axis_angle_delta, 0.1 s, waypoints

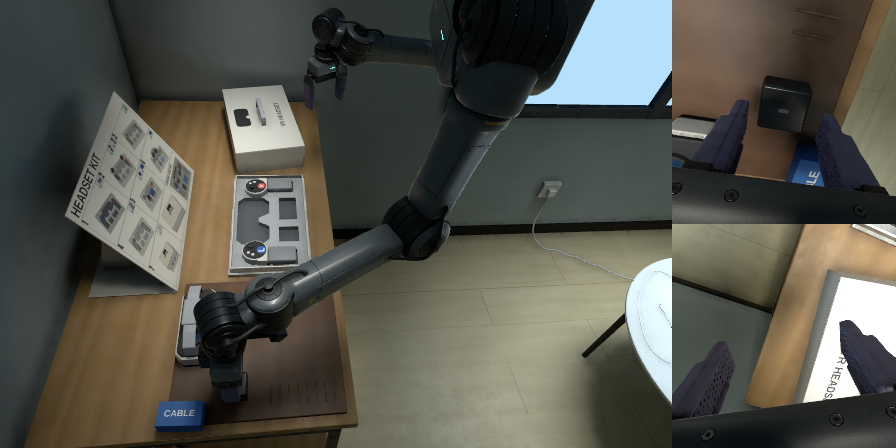R 300 -290 196, 0 0 -100, 77 64 0, 94. L 398 484 68, 0 0 -100, -17 99 0, 61. Base. Camera 247 823 882, -1 -68 -73, -99 -7 8

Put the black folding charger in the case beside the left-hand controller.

right position: 0.0 0.1 0.0; rotation: 0.87 -0.03 0.49 0.3
left position: -0.1 -0.1 -2.7; rotation: 0.06 -0.12 0.99 0.6
base: 0.0 0.0 0.0
